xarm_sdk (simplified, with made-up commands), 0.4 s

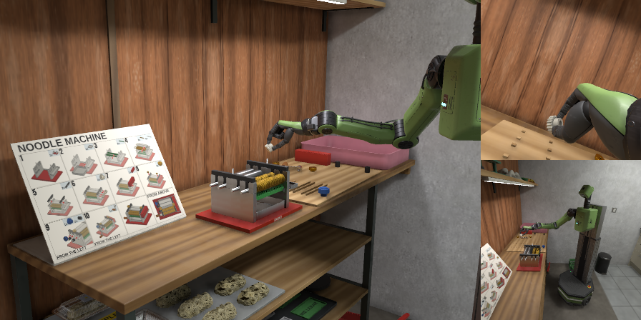R 586 -455 142, 60 -9 -79, 65 -53 55, 6, tips 16 31 124, 17 61 125, 7 45 63, -10 43 55. Base. Camera 606 1276 469, 6 -97 -22, -100 -6 0
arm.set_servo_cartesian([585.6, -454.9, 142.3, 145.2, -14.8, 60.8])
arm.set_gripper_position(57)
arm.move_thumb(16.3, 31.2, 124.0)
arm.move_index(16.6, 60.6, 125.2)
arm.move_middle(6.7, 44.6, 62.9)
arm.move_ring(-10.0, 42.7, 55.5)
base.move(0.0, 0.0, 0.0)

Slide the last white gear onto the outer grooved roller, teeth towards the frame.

arm.set_servo_cartesian([540.7, -309.6, 156.2, 142.3, -36.3, 77.9])
arm.set_gripper_position(0)
arm.move_thumb(18.3, 47.4, 119.0)
arm.move_index(18.5, 45.3, 119.5)
arm.move_ring(-10.0, 42.8, 55.4)
